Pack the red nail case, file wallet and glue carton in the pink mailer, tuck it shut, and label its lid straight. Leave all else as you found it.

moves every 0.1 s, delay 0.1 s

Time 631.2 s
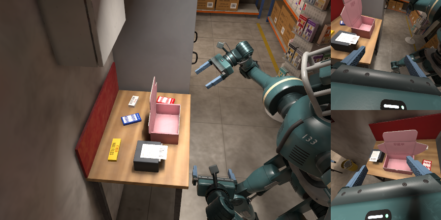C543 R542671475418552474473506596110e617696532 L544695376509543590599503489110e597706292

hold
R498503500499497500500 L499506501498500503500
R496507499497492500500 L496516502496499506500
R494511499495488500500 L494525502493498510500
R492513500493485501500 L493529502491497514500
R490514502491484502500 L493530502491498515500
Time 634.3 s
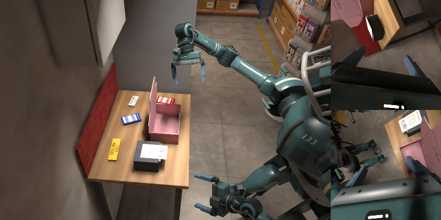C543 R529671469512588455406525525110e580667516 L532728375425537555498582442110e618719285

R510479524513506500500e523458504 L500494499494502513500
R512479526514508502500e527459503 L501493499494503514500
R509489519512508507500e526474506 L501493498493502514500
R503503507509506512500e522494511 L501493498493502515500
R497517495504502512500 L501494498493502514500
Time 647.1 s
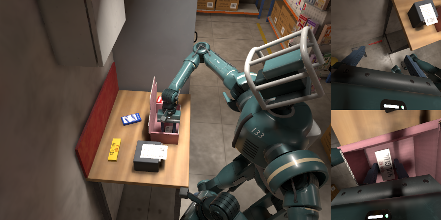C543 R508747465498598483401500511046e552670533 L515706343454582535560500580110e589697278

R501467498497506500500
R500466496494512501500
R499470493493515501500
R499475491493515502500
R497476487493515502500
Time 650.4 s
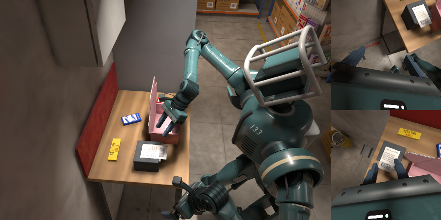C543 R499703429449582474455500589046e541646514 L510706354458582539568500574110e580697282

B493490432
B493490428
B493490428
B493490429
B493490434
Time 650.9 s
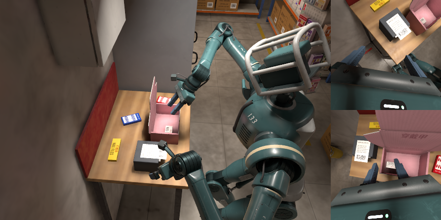C543 R513703467444582490482500598046e580646537 L502706392471582549586500551110e546697304

B494491441
B495493451
B496495462
B498497475
B499499488
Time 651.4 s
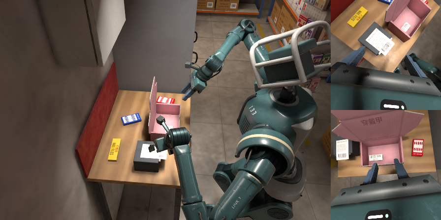C543 R526703486443582499499500600046e603646544 L502706413480582553593500536110e532697319

R499500500
hold
hold
hold
R494507509500502499536
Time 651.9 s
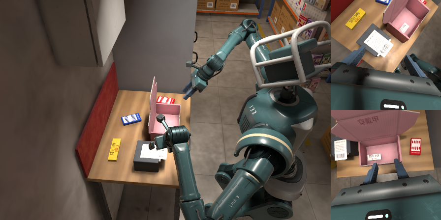C543 R526703487443582500500500600046e605646544 L502706415480582554594500535110e530697321

R488514519500504498500
R483520529500506498500
R480524535500507498500
R480526537499507497500
R481527538499507497500e498513504
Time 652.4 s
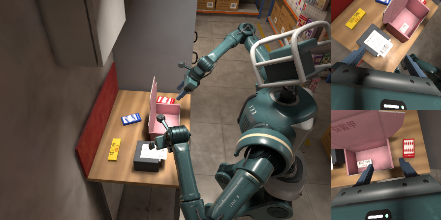C543 R518713501446584505510500600077e604651546 L502706415480582554594500535110e530697321

R482528538500507498500e496511502
R482528537500507498500
R480528535500506497500
R479530533500506497500
R479530529499506498500
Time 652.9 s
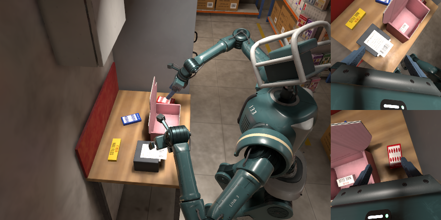C543 R507731523453588511523500597082e599661547 L502706415480582554594500535110e530697321

R482529524499506499500
R487526515
R492521507500501500500
R496511502
R499503500
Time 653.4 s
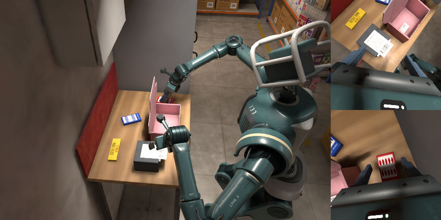C543 R501743531455588513528500596082e594668545 L502706415480582554594500535110e530697321

hold
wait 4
R499499500
hold
hold
hold
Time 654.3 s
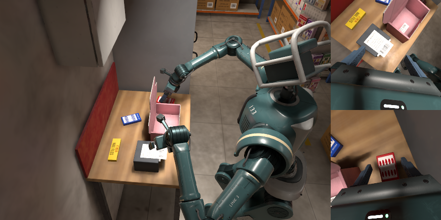C543 R501743531455588513528500596082e593668545 L502706415480582554594500535110e530697321

R499507500500499500500e497499498
R498514501500498500500e496503498
R497515501
R498513500
R499507500
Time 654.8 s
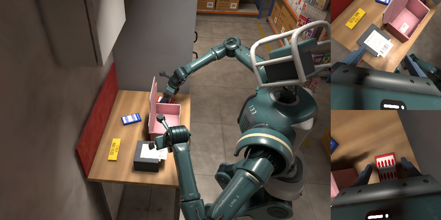C543 R500749531455588512527500596082e591670544 L502706415480582554594500535110e530697321

hold
hold
R500500500500499500472
hold
hold
hold
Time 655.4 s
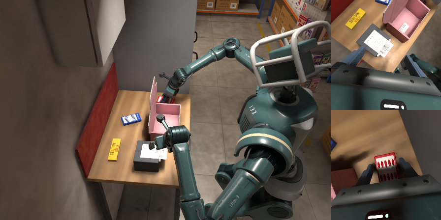C543 R500749531454588512526500597067e591670544 L502706415480582554594500535110e530697321

hold
hold
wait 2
R501486498
R503472495
R508463485500498500500
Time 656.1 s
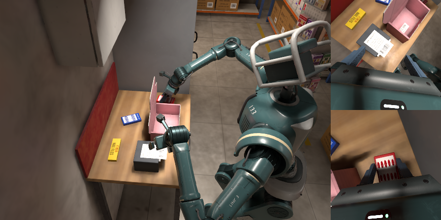C543 R500743530454588512526500597057e593668545 L502706415480582554594500535110e530697321

R513461474500496500500
R515463467501496499500
R513469461500495499500e501479495
R507479454500495500500
R502489450500495500500
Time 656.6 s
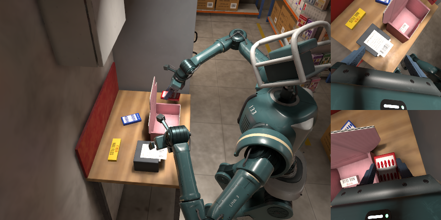C543 R506725511453588508518500598057e595657543 L502706415480582554594500535110e530697321

R495498450500495500500
R490504453500496500500
R489507462500497500500e474499479
R490505474
R495502487
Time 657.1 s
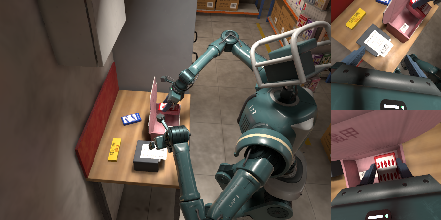C543 R501727488453588506511500599057e581656533 L502706415480582554594500535110e530697321

hold
R500500500
hold
R499502500
R498512500
R497524500
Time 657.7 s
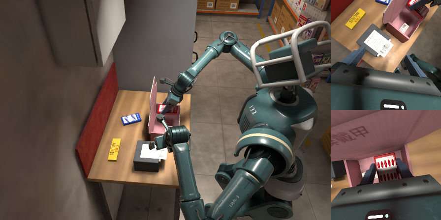C543 R501728487453588505511500599057e580657533 L502706415480582554594500535110e530697321

R496533499
R495536499
R496530499
R497522499e494510496
R498516500e495507496
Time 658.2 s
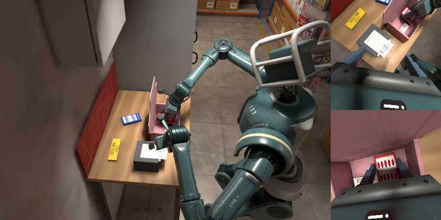C543 R499744487453588505511500599057e575666531 L502706415480582554594500535110e530697321

R499512500500500500511e497507498
Re499502499
R500502500
hold
hold
